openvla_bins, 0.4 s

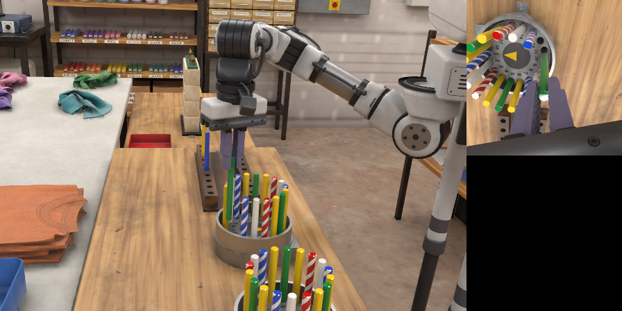R -3 11 922, -5 92 38, -88 14 -44, 10. Base. Camera 555, 4 -93 -37

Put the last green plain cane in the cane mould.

127 138 132 128 128 128 1 128 128 128
